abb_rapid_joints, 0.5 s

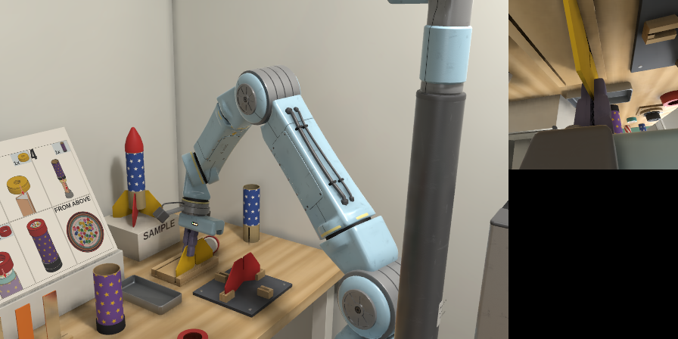R joints 13 38 -5 98 7 59 41, 571 -102 68, 0 26 -97, -100 0 0, 2. Torso joints 455. Camera -258 825 660, 54 -78 -30, -82 -57 1
MoveAbsJ [12.7,38.3,-5.5,98.1,7.3,59.0,41.2], vmax, fine, tool0;
g_MoveTo 1.6;
Set_torso [455.0];

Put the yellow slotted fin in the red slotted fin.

MoveAbsJ [12.7,35.5,-5.5,95.4,2.5,66.2,38.6], vmax, fine, tool0;
g_MoveTo 0.0;
